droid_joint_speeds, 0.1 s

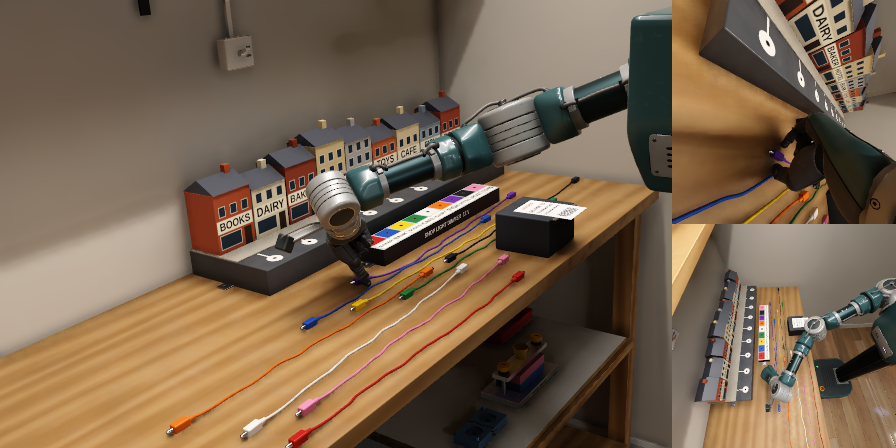R joints 67 -11 -87 46 31 -103 84, 597 59 14, -23 -35 -91, 82 -57 1, 15, tips 14 27 124, 15 71 125, 6 44 67, -10 41 60, -22 40 55. Torso joints 694. Base. Camera -221 1047 550, 62 -71 -32, -77 -64 -8

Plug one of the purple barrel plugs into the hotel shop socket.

[0.08, -0.01, 0.07, 0.03, 0.03, -0.05, -0.03, 0.84, 0.001, 0.028, 0.000, 0.003, -0.026, 0.000, 0.000, 0.007, 0.023, 0.000, -0.003, 0.024, 0.007, -0.006, 0.023, 0.001, 0.000, 0.000, 0.00]
